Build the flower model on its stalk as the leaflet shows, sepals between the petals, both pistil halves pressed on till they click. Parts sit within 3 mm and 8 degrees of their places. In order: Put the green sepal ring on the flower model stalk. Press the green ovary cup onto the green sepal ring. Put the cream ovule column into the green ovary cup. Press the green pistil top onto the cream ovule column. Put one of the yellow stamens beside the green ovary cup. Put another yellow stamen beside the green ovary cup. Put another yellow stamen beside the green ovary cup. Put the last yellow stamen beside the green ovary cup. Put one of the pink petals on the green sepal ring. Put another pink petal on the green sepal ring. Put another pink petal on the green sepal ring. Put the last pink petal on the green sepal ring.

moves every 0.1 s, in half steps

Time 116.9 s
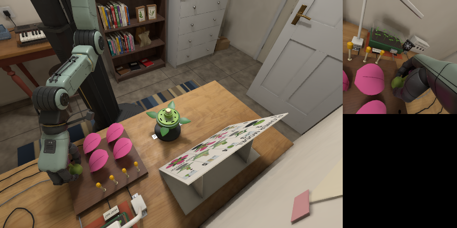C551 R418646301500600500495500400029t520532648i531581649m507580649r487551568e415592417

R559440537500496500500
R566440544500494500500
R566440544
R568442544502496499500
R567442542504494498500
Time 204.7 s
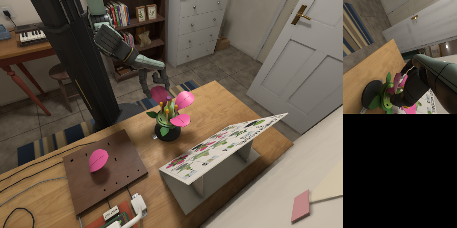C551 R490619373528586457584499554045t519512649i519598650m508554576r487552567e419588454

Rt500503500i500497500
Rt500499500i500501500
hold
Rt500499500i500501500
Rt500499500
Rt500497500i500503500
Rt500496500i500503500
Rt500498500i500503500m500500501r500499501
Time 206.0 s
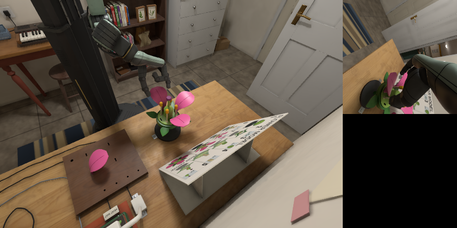C551 R490614373528586457585499553052t519508649i519604650m508553585r487548576e419588453

R480488472510554498500r500500503
R475498465514564496500
R472500462515568493500m500500501
R472502462515568493500
R474502461513568494500
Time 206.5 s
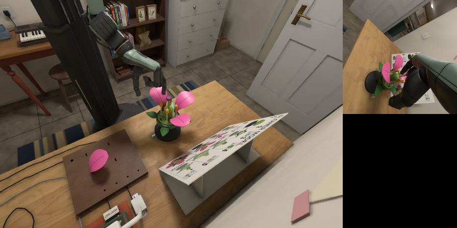C551 R482612364506591459600492497054t519506649i519606650m508553589r487548579e417588458

R473502460513568494500
R473500460512568492500
R471500460512568492500
R471500460513568494500
R473502460513568494500
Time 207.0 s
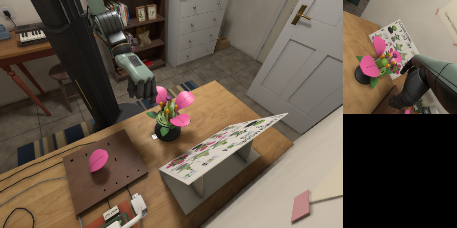C551 R474612353490596474577491437054t519506649i519606650m508553589r487548579e418588457

R472502458513568494500
R470502459514568496500
R470502459514568496500
R467502458513568494500
R467504458512568492500
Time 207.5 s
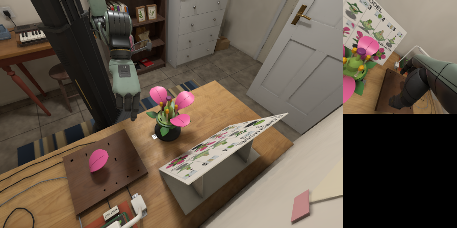C551 R466612343486599496523499403054t519506649i519606650m508553589r487548579e425587445

R468506460510568493500
R467508462506570493500
R467510462503570492500
R466512463501568493500
R466514465498568492500
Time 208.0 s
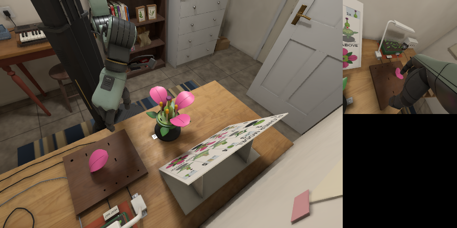C551 R457614333497600507458506409054t519506649i519606650m508553589r487548579e431582431

R469516466496568491500
R470520468492568493500
R469520470490566493500
R469520470488566492500
R471522469488568492500
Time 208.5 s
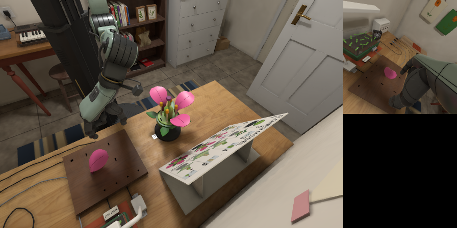C551 R450618324508600500416507447054t519506649i519606650m508553589r487548579e434577420

R471522469488568492500
R472520469488566492500
R473520470490566492500
R473522470490568492500
R473524470488568492500
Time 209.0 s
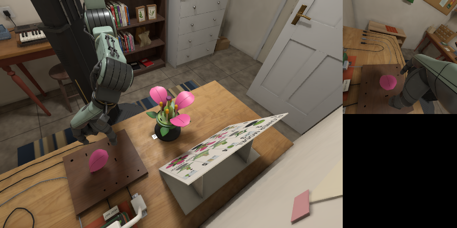C551 R442624314510598481402513514054t519506649i519606650m508553589r487548579e437569405

R475528474490562493500
R484538483494540496500
R492542493497518497500
R497530499
hold
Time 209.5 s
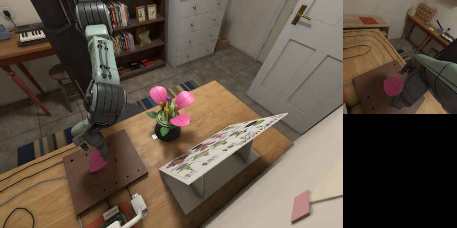C551 R438633310506596473412518544054t519506649i519606650m508553589r487548579e437561396

hold
hold
hold
hold
hold
R500516504
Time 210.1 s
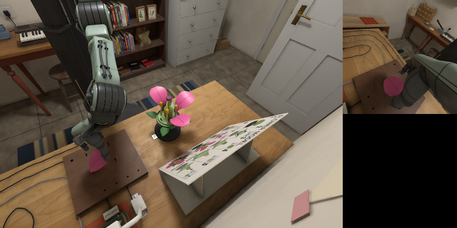C551 R438633310506596473412518544054t519506649i519606650m508553589r487548579e437561396

R501532506501502502500
R501536506
R501530502
R501530502
R500526500
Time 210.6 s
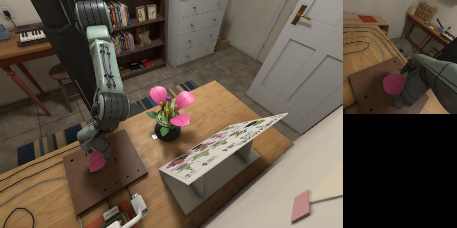C551 R438642311505596473412517545054t519506649i519606650m508553589r487548579e438560395

R500516500
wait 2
Rt500502500i500498500
Rt500505500i500494500
hold
Rt500505500i500495500
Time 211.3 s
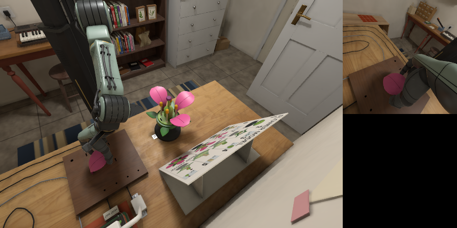C551 R438643311505596473412517545048t520509649i519601650m508553589r487548579e438559394

Rt500504500i500495500
Rt500504500i500495500
Rt500501500i500499500
Rt500504500i501496500m500500499r500500499
Rt500508500i501492500m500500496r500500497
Rt500511500i501490500r500500496
Rm500500496
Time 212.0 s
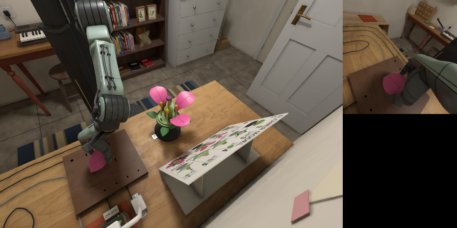C551 R438643311505596473412517545043t519513649i519598650m508553586r487548577e438559394

Rt501511499i501489499m500500496r500500497
Rm500500496r500500497
Rm500500496r500500497
Rm500500496r500501497
R500500500m500500496r500501497
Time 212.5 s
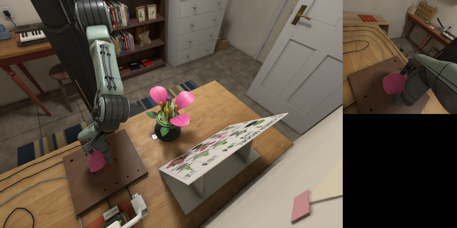C551 R438643311505596473412517545043t520513649i519597650m508553580r487549572e438559394

R500488500
R503476501m500501497r500501497
R503462503500498500500
R506456504500490500500
R513464509500470500500r500502499
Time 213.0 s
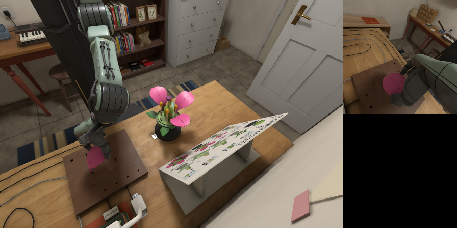C551 R439634311507596474409517539043t520513649i519597650m508554576r487550568e437563398

R521474517500450500500
R527478521500438500500
R531480521500432500500
R531480521502430499500
R531480521502428499500
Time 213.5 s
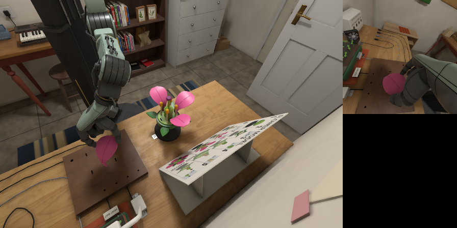C551 R446628317520596482402518487043t520513649i519597650m508554576r487552568e434575415

R533480520500428500500
R533480520500428500500
R535478519500428500500
R535478519502428499500
R533480520502428499500
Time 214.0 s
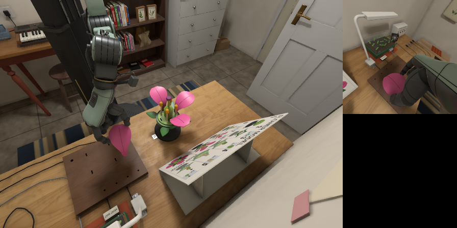C551 R457620324526597502439518423043t520513649i519597650m508554576r487552568e429581426

R532478518502428499500
R533480520502430499500
R537478518499430498500
R538478520500428500500
R536478521502428499500
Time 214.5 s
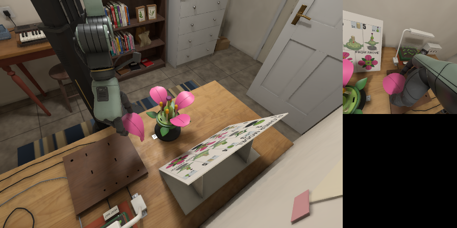C551 R466614330517597518501518402043t520513649i519597650m508554576r487552568e426582428

R535478519502430499500
R538478520502428499500
R539480522503428501500
R539478522503430501500
R539478522503428501500
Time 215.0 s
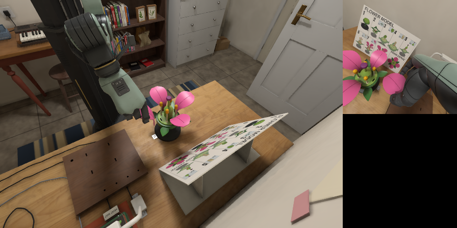C551 R476607336501597525562519424043t520513649i519597650m508554576r487552568e428578420

R539480522502428499500
R537494523502440499500
R534516522503460501500
R525536517503478501500
R516548510
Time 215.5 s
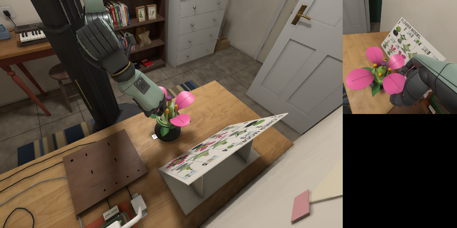C551 R484610342490597524587520456043t520513649i519597650m508554576r487552568e433575414

R507540506
hold
R500504500
hold
hold
R500502500502500499500
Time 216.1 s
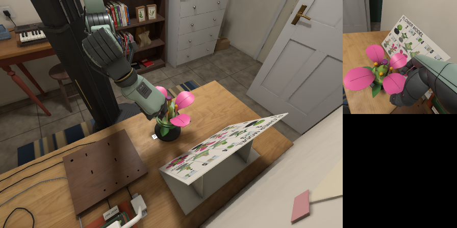C551 R485614342490597524587520456043t520513649i519597650m508554576r487552568e433576415

R495504494507498497500
R491506489513498494500
R493504490509498496500
R498502496504500498500
hold
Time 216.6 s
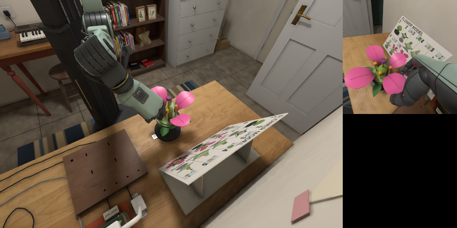C551 R483615340492595531588521458043t520513649i519597650m508554576r487552568e432573411

hold
hold
hold
R499506498504500498500
R499510498505500498500
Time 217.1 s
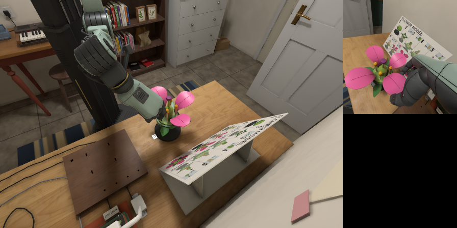C551 R483615341493595532588521458043t520513649i519597650m508554576r487552568e432573411

R499510498503502497500
R500510500
R499512503502500499500
R501512502
R500508500
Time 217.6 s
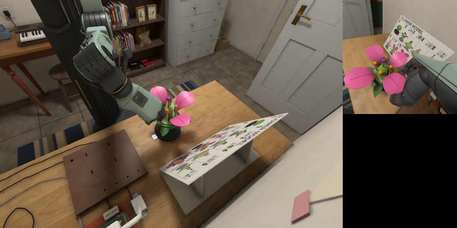C551 R483617341495594534588520458043t520513649i519597650m508554576r487552568e432573411

hold
hold
hold
R500492500
R500482500
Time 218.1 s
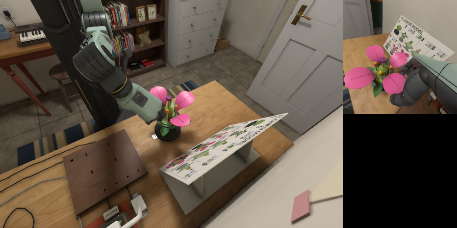C551 R483616341495594534588520458043t520513649i519597650m508554576r487552568e432573411

hold
R500498500
hold
hold
hold
R501502502497500503500
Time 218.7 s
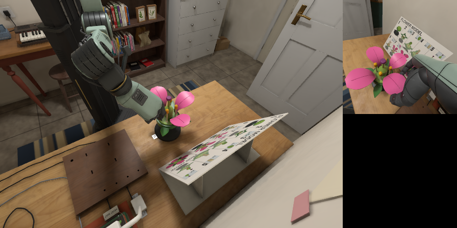C551 R483615341494594533588520458043t520513649i519597650m508554576r487552568e432573410

R503504503490502507500
R503506503490502507500
R502508504
R501510502498500501500
R500514500
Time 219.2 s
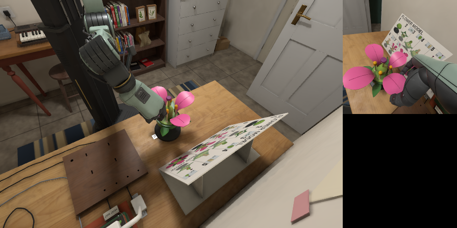C551 R484617341491596528587521456043t520513649i519597650m508554576r487552568e432574413

R499512498
hold
hold
hold
R500506500
R500512500
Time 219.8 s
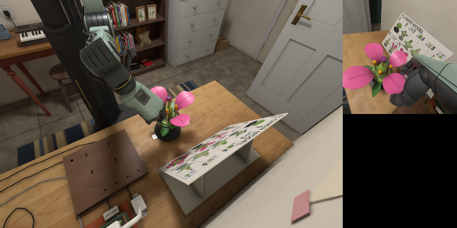C551 R484618341491596528587521456043t520513649i519597650m508554576r487552568e432575413

R501514502
R501512502t501509500i501493500
R500508500t500503500i500497500
Rt500499500i500501500
hold
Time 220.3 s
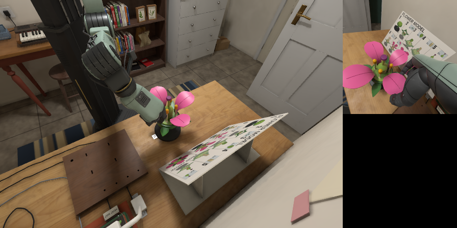C551 R484620341491596528587521456044t520512649i519597650m508554576r487552568e432575414

Rt500499500i500501500
Rt500499500
Rt500497500i500503500
hold
Ri500502500
Rt501500500i500501500m500499502r500499502
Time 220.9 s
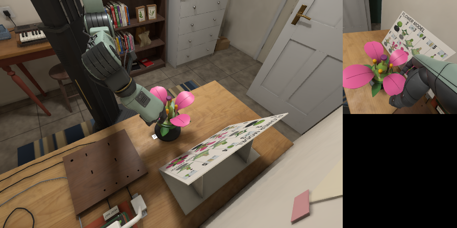C551 R484620341491596528587521456050t519508649i519601650m508554576r487552568e432575414

R500498500t500501500m500499507r500498506
R500476500t500502500r500497508
R498452501t499500500i500502500m500500507r500498508
R495436504t500496500i500506500m500500507r500499506
R492430510497500499500t500492500i500509500
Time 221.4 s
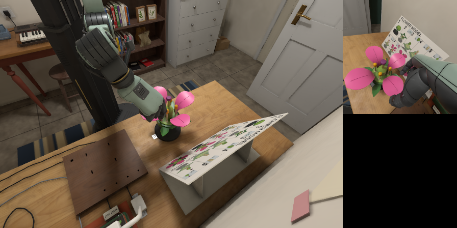C551 R483613341491596528587521456049t519509649i519602650m508553584r487549577e432574413

R482432524490498498500t500489500i500511500m500500504r500500502
R470440536487498495500t500489500i500511500
R464442543485498496500t500489500i501509500
R464446541487498495500t500489499i501510499
R479468525492500497500
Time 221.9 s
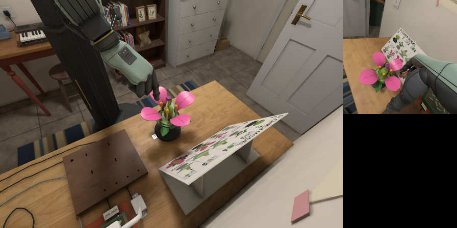C551 R476593349496599515588511455076t519491649i520621650m508553589r487549579e428579420

Ri500504499
hold
R501504497503498501500
hold
hold
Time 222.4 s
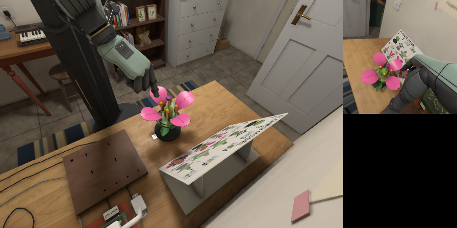C551 R475592350495599514589511455082t519487648i520625649m508553589r487549579e428579421

hold
hold
hold
hold
hold
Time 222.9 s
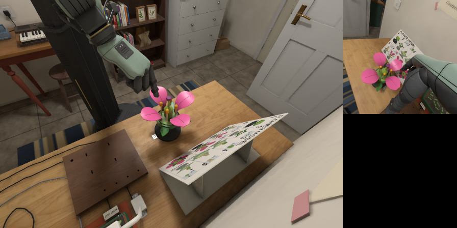C551 R475592350495599514589511455082t519487648i520625649m508553589r487549579e428579421

hold
hold
hold
hold
hold
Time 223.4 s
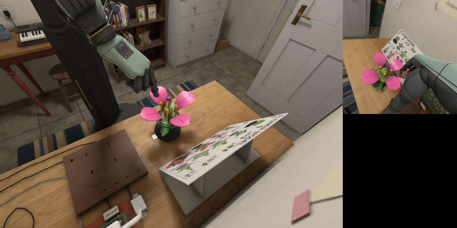C551 R475592350495599514589511455082t519487648i520625649m508553589r487549579e428579421

hold
hold
hold
hold
hold
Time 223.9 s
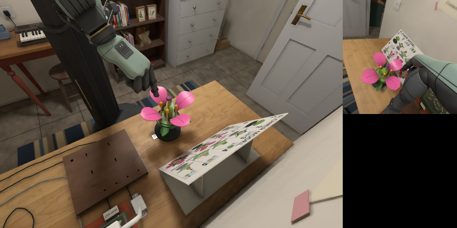C551 R475592350495599514589511455082t519487648i520625649m508553589r487549579e428579421

done
